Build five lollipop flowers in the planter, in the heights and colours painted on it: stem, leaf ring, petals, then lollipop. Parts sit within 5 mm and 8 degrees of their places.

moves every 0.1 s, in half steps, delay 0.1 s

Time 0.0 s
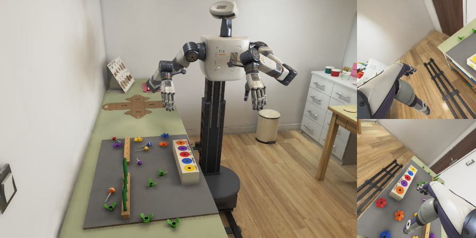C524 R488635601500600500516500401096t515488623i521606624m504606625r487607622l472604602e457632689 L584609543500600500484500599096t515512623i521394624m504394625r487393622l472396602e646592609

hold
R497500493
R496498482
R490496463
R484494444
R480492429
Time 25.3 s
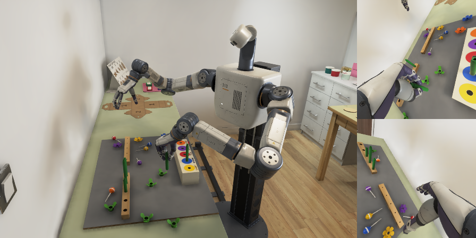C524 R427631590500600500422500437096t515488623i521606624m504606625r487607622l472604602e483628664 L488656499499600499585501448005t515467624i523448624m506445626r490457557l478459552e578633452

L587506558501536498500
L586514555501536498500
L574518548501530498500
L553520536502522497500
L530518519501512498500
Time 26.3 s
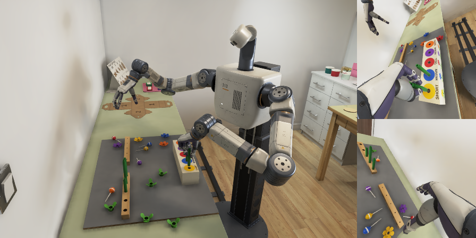C524 R427631590500600500422500437096t515488623i521606624m504606625r487607622l472604602e483628664 L512663514500600500564500423006t514468625i523447625m506445626r490458558l479459553e590639450

L500506500
Ll500500501
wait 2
L500502500
L502504501497502500500
L502506501496502499500
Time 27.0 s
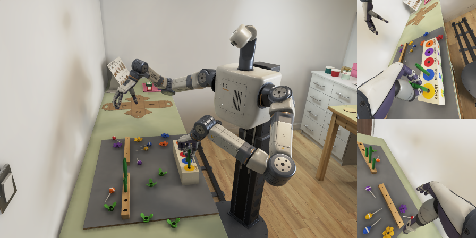C524 R427631590500600500422500437096t515488623i521606624m504606625r487607622l472604602e483628664 L512664514500600500564500423007t514468625i523447625m507445626r490459560l478460554e590639451

L500508500496500499500
L500510500
L500512500
L500512500
L500512500
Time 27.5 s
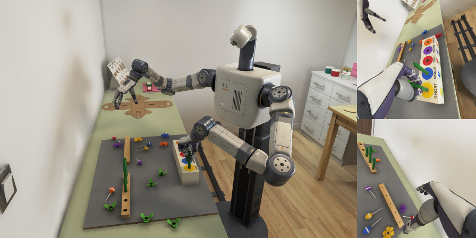C524 R427631590500600500422500437096t515488623i521606624m504606625r487607622l472604602e483628664 L512666514500600498563498423007t514468625i523447625m507445626r490459560l478460554e590640451

L500512500
L500512500
L500512500
L500512500
L500512500t500495498r500500501
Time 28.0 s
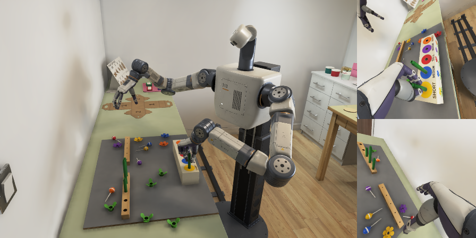C524 R427631590500600500422500437096t515488623i521606624m504606625r487607622l472604602e483628664 L512669514500600498563498423007t514468625i523447625m507445626r490459560l478460554e591641451

L500512500
L500512500
L500510500
L501506498
hold
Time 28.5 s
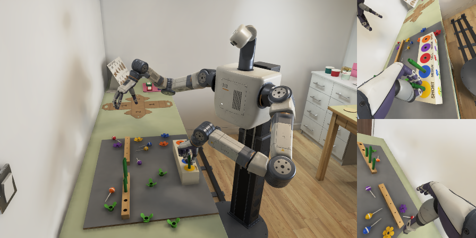C524 R427631590500600500422500437096t515488623i521606624m504606625r487607622l472604602e483628664 L512672514500600498563498423007t515468624i523447625m507445626r490459561l478460555e592643452

L500500500
hold
Lt500496499
Lt500498500m500502499
L500498500t500501500m500499500
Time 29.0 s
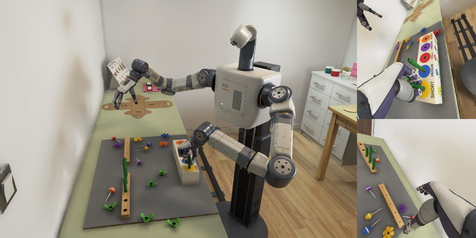C524 R427631590500600500422500437096t515488623i521606624m504606625r487607622l472604602e483628664 L512673514500600498563498423007t515468624i523447625m507445626r490459561l478460555e592643452

L500494500t500502500i500497500m500497500
L500490500t500504500i500495500m500495500
L500482500t500512499i500486500m500484499r500500502l500500501
L500474500t500508499i500486500m500487499l500501503
L498462499t500503499m499492499r500500502l501502503
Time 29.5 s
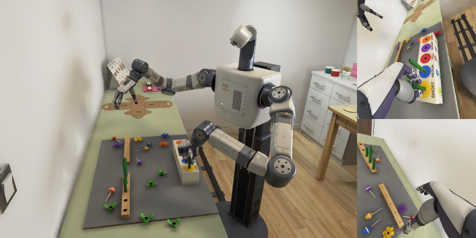C524 R427631590500600500422500437096t515488623i521606624m504606625r487607622l472604602e483628664 L512670514500600498563498423019t515473625i523441625m507438626r490459561l478460555e592642452

L496454499500496500500t500499500r500500502l501501503
L482452497500492500500r500500502
L465452494502486501500r500500502
L441454487500480500500l500500501
L418458483500474500500r500501501
